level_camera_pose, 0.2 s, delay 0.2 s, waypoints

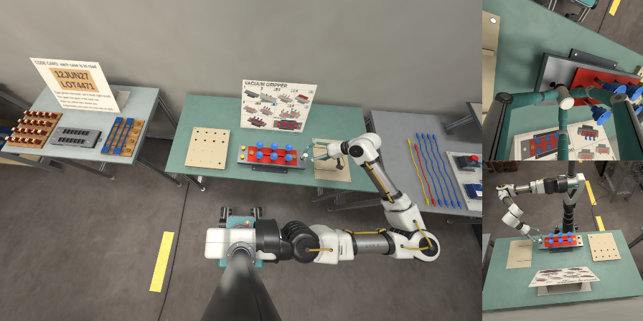R 355 826 344, -50 85 17, -80 -53 28, 22, tips 0 -15 198, 16 10 199, -16 10 199. Base. Camera 955, -1 93 36, 100 1 0
R589707336450585517420447528022t500500500i500500500m500500500 B500500500

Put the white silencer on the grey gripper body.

R589707336458589520415454527007t500503499i483497494m517495494
